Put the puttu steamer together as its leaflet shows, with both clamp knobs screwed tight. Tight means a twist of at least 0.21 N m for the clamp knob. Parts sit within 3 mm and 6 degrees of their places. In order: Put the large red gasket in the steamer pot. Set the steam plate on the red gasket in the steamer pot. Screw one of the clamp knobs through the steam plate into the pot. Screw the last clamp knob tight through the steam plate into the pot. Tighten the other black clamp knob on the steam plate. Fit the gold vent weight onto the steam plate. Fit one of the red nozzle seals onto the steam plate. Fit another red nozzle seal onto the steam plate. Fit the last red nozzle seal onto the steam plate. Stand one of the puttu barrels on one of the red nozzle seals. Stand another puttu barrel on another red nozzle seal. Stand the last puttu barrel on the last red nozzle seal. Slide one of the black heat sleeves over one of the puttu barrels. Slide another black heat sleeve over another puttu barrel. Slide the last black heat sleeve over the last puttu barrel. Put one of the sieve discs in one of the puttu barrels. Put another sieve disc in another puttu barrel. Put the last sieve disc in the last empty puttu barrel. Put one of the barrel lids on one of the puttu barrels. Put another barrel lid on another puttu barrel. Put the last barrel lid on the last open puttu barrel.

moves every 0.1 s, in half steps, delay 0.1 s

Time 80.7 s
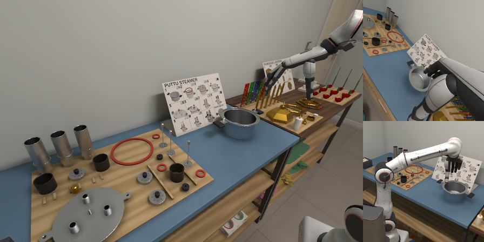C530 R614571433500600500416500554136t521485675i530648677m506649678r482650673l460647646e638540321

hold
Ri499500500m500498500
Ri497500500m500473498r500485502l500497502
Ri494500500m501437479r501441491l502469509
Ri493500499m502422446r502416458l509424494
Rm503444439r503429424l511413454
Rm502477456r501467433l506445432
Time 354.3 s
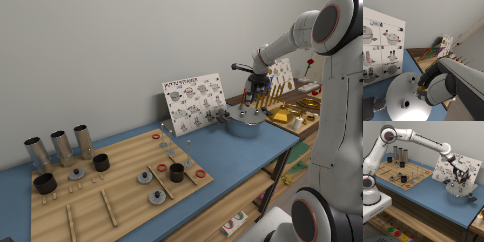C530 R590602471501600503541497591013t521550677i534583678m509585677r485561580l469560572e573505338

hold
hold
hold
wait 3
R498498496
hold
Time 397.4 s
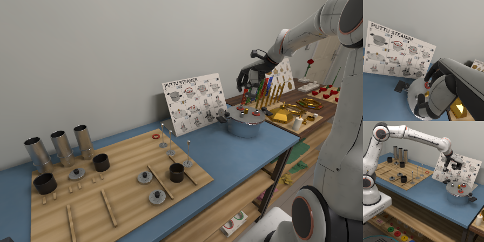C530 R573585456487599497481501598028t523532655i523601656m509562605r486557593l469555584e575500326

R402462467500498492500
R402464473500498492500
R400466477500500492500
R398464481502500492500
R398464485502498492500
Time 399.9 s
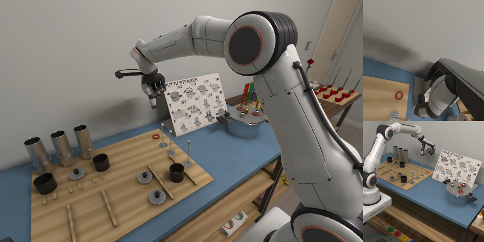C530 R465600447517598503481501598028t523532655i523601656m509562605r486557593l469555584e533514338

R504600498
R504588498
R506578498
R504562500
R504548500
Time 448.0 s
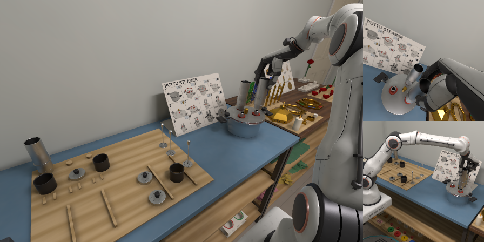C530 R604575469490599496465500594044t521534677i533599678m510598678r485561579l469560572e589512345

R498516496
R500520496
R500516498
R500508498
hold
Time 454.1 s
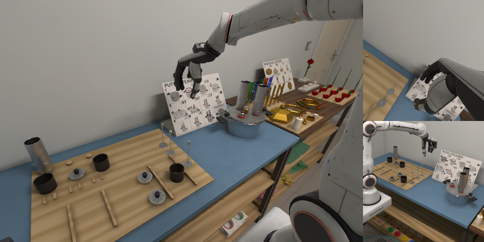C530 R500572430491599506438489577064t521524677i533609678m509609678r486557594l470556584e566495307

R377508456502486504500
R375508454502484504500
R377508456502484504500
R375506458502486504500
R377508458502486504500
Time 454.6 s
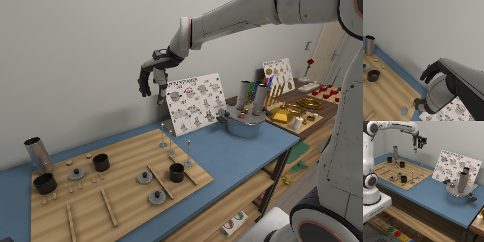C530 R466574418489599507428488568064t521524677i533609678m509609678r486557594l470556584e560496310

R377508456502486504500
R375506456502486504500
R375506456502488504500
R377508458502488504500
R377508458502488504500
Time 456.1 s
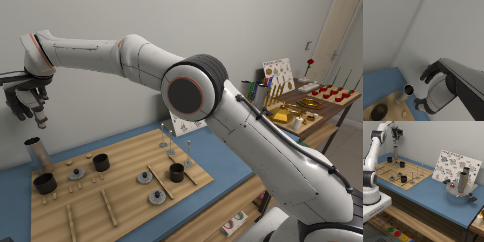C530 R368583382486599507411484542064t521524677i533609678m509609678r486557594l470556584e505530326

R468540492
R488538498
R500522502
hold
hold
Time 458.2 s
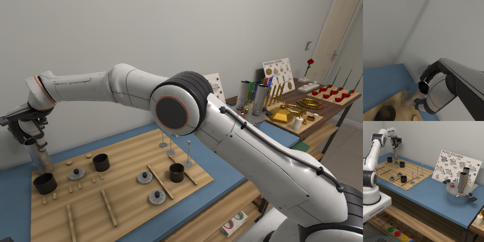C530 R362607381484598507410482540064t521524677i533609678m509609678r486557594l470556584e500538326

hold
Rt500503500i500498500m500497500
Rt500506500i500495500m500495500
hold
Rt500505500i500495500m500495500
Rt500504500i500496500m500495500
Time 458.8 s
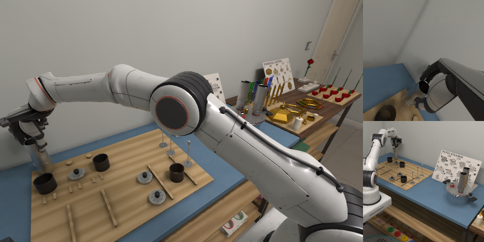C530 R362608381484598507410482540055t522528677i533605678m509605678r486557594l470556584e499538326

Rt500504500i500496500m500495500
Rt500505500i500496500m500495500
Rt499500500i500496500m501500500
Rt500503499i500499500m500499499
Rt500511497i500497499m500495498r500501497l500500498
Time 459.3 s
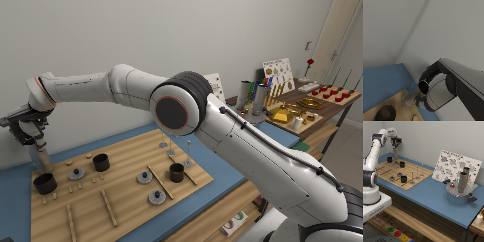C530 R362608381484598507410482540048t521531677i534599678m509600678r486557594l470556584e499538326

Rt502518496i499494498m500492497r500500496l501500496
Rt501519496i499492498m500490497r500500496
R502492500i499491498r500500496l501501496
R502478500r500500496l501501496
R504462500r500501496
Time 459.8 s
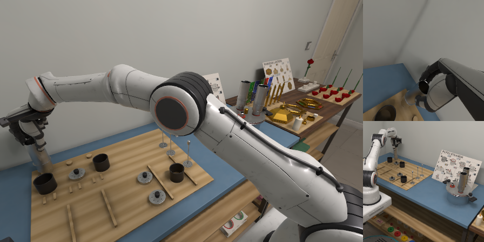C530 R362607381484598507410483540044t522534676i534599678m509599677r486557588l470556579e499539327

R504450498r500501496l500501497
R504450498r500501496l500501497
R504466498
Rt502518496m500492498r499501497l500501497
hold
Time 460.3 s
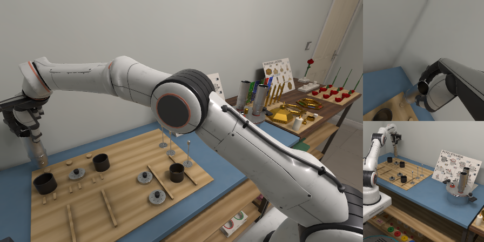C530 R362598381484598507410482540044t521534676i534599677m509599677r486558583l470558575e500537326

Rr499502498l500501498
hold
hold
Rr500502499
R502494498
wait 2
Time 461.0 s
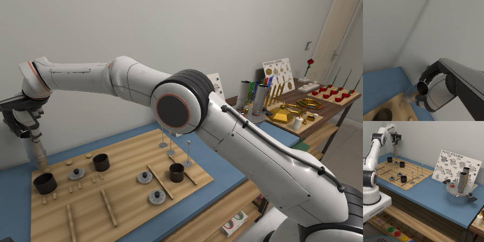C530 R362597381484598507410482540043t522534676i534599677m509599678r486561580l469559572e500537326

hold
R512468506
R524440512
R546426523
R566438533498500498500
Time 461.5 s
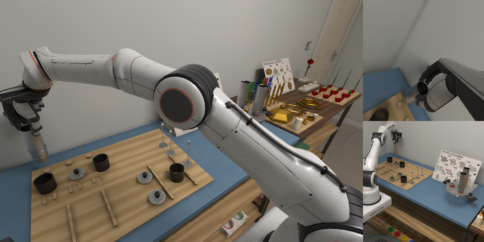C530 R365589383484598508410482540043t522534676i534599677m509599678r486561580l469559572e502535326

R581450545
R587460549
R591470551
R593474553
R595480553498500496500
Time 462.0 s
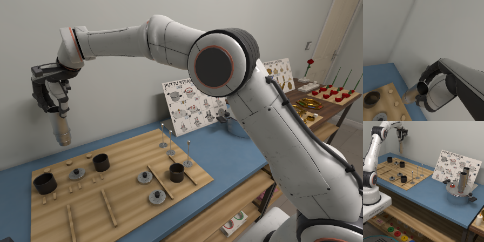C530 R387578395484598507410482540043t522534676i534599677m509599678r486561580l469559572e516520328

R595482553
R595484551
R597486549
R597484547498500496500
R597484547
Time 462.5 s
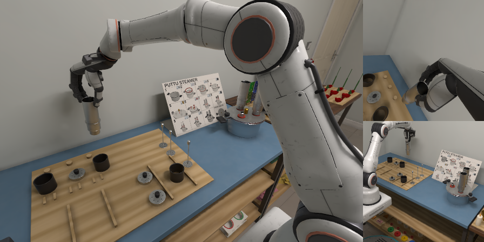C530 R412574409485599507410483540043t522534676i534599677m509599678r486561580l469559572e531510329

R599484547
R599484545498500496500
R597484543
R599486543498500496500
R601486541
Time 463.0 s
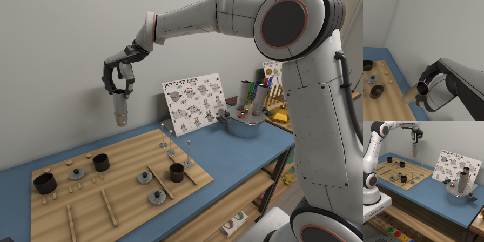C530 R438571422486599506410485540043t522534676i534599677m509599678r486561580l469559572e543505329

R600484539498500496500
R600484539
R598484537498500496500
R600486535
R602486535498500496500t503517496
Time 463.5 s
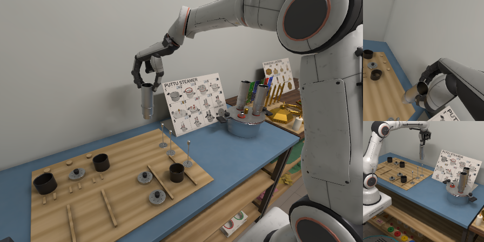C530 R465567433488599505409487541043t522534676i534599677m509599678r486561580l469559572e552503329

R602486535
R600484533498500496500
R600486533
R600486531498500496500
R604486531
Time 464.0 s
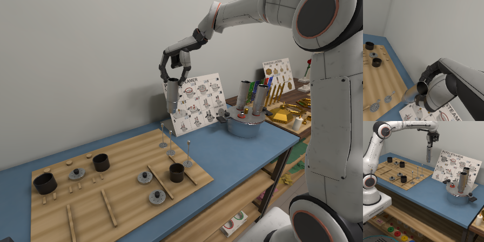C530 R493563442490599504409489541043t523534676i534599678m509598678r486561580l469559572e559502330

R602486529498500496500
R602486527
R602486525498500496500
R602486525
R602486525498502496500
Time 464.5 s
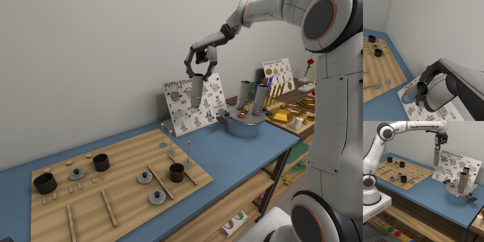C530 R521560450491600503409491541043t523534676i534599678m509598678r486561580l469559572e566504335

R604486523t500517496
R604486521
R604488521498500496500
R604490521
R602494521
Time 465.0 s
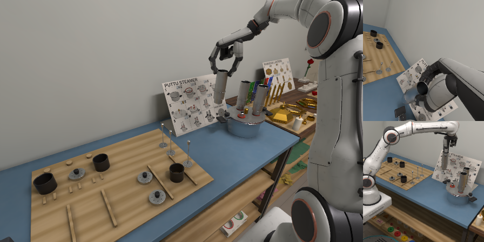C530 R549556456493600503409492541043t523534676i534599678m509598678r486561580l469559572e574508342

R604498519
R600510519
R594524517498500496500
R574540513
R550552507
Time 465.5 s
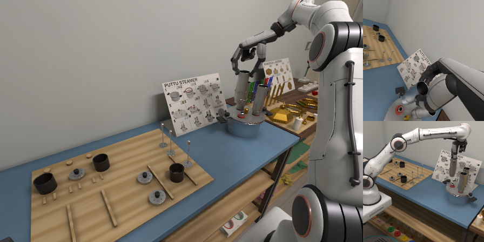C530 R576560462494600502409494541043t522534676i534599678m509598678r486561580l469559572e585516353

R522550502
R506544498
R498522498
R498506496
R500498496
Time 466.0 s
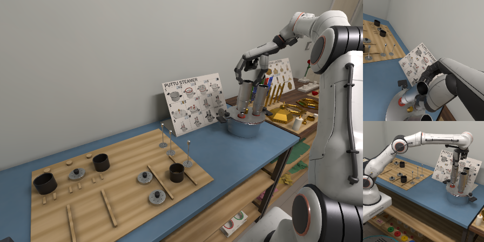C530 R581571463494600502409494541043t522534676i534599678m509598678r486561580l469559572e587518354

hold
hold
hold
R498496496
R496496494
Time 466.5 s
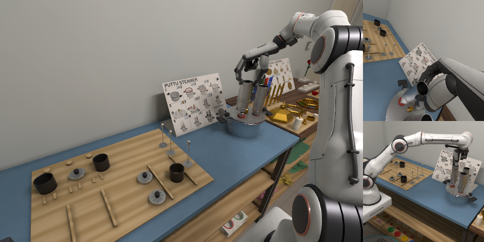C530 R581571463495600502409494541043t522534676i534599678m509598678r486561580l469559572e587518354

hold
hold
hold
R500506496500500498500
R500512496498500496500
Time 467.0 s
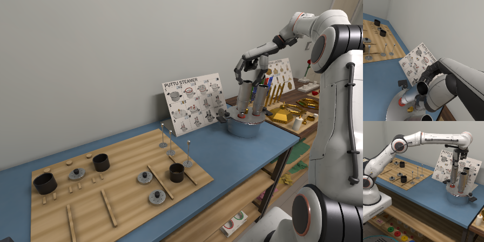C530 R581571463495600502409495541043t523534676i534599678m509598678r486561580l469559572e587518354

R498512496498500496500
R498508496
R500506496
R500506496
R500512496
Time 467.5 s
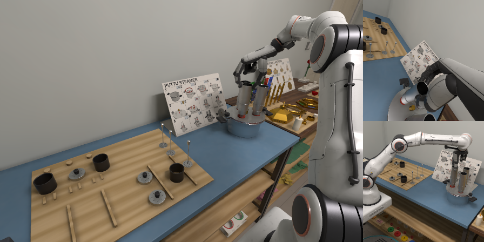C530 R581575462497600501409497541043t522534676i534599678m509598678r486561580l469559572e586518354

R500516496
R500518498
R500514498
R498506496
hold
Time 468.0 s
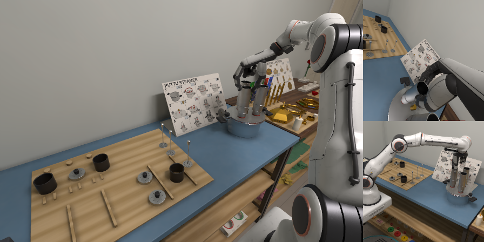C530 R581579462497600501409497541043t522534676i534599677m509598677r486561580l469559572e586518353

hold
R500506498
R500502498
R498484498
R496464498
R496456498
R500464496
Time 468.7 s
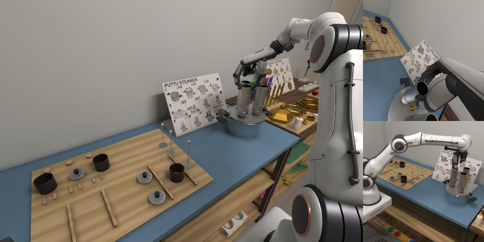C530 R581575463497600501409497541043t522534676i534599677m509598678r486561580l469559572e586518353

R500480496
hold
hold
hold
R502504496
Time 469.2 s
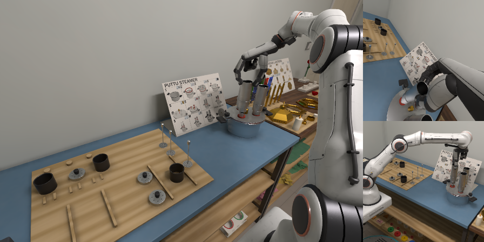C530 R581571463497600501409497541043t522534676i534599677m509598678r486561580l469559572e586518354

R504512496502500502500
R502512496
R500506496t500517496
R498504496
R498506496
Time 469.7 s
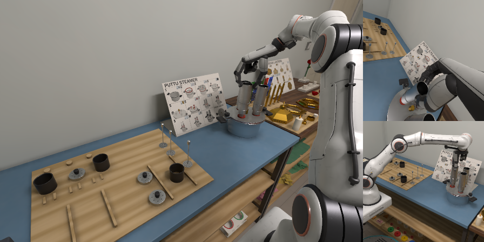C530 R581574462496600502409496541043t522534676i534599677m509599678r486561580l469559572e587517353

R498512496
R500518498
R500518498
R500514496
R498506496
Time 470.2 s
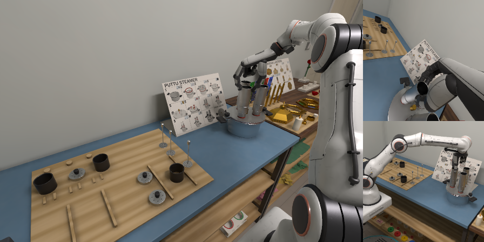C530 R581578462496600501409496541043t522534676i534599677m509599678r486561580l469559572e587517353

hold
R500504498
hold
R500500498
R498482498
R498462498
R498454496
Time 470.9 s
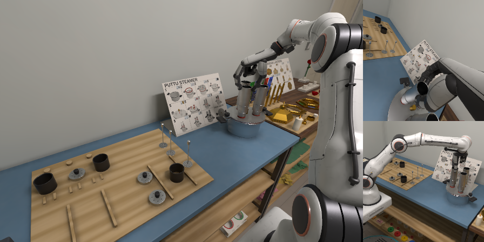C530 R581576463496600502409496541043t522534676i534599677m509599678r486561580l469559572e587517353

R498464496
R498480496
hold
hold
R502504496500500502500
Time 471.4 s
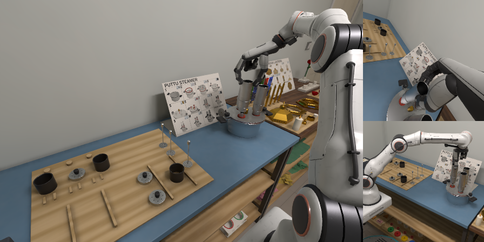C530 R581571462496600502409496541043t522534676i534599677m509599678r486561580l469559572e587517353

R504512496
R504512496
R500508496
R498506496
R498506496
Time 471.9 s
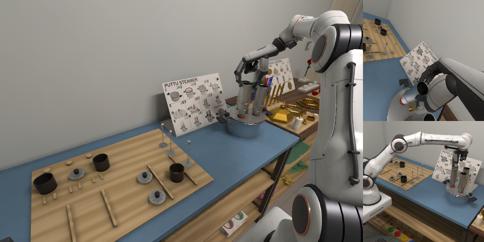C530 R581574462495600501409495541043t522534676i534599677m509599678r486561580l469559572e587518353

R500512496
R500518496
R500518498t502516497i498491498
R500512498
R498506496
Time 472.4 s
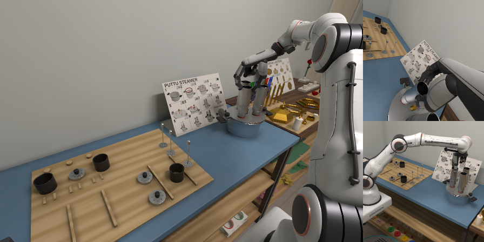C530 R581578462495600501409495541044t522534676i534599677m509599678r486561580l469559572e587517353

hold
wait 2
R500502498t500509499i499496500m500496499
Rt499500500i500499500m500499500
Rt500499500i500501500m500501500
Rt500499500i500502500m500502500
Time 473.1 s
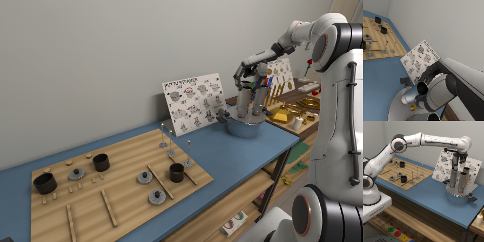C530 R581578462495600502409495541045t522532677i533599678m509598678r486561580l469559572e587517353

Rt500499500i500503500m500503500
Rt500498500i500503500m500503500
Rt500494500i500506500m500506500r500499502l500500503
Ri500504500r500497509l500498505
Ri500503500m500504500r500499507l501496506
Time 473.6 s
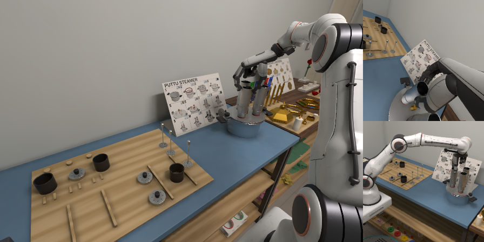C530 R581579462495600501409495541056t522528677i534605678m509604678r486560581l469559574e587517353

Rr500499504l501498507
R500482496t500496500i500505500m500505500r500500503
R498452496t500494500i500506500m500506500l500501504
R484440482500498500500r500500503l501500503
R457454459498496500500i500503500m500503500r500500503
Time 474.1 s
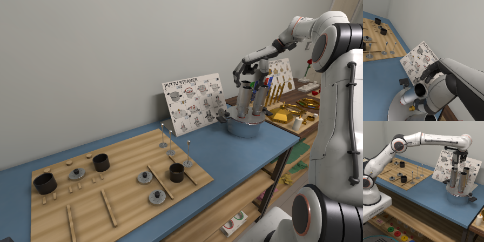C530 R581573462495600502409495541069t522522677i534611678m509611678r486558589l469556582e587517353

R439484439496496500500t500499500r500500503
R431506429496494502500r500499502l500499501
R427520427494494502500r500499502
R429526429492494502500
R427528429492492502500
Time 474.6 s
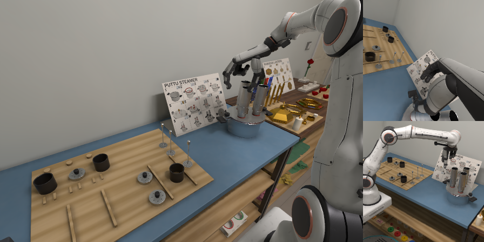C530 R564572445495600498407496537072t522520677i534613678m509613678r486557593l469555585e579506339

R427530429492490502500
R429528429492490502500
R429528431492490502500
R429530429492490502500
R429530429492490502500
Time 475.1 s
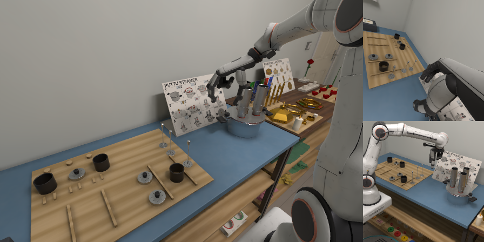C530 R544581425494599491404497529072t522520677i534613678m509613678r486557594l469555585e573500326

R429530431492490502500
R429530431492490502500
R427532431492490502500
R429530431492492502500
R431530431492492500500
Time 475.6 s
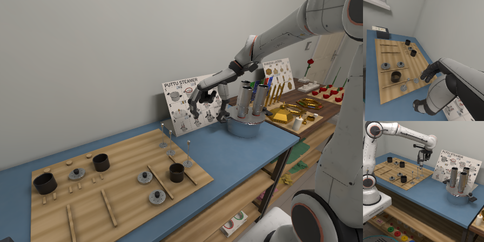C530 R524590406495599484402499520072t522520677i534613678m509613678r486557594l469555585e569497317

R431532431492490502500
R431538433494490502500
R433542435494492502500
R435548437494494502500
R441554443494496502500
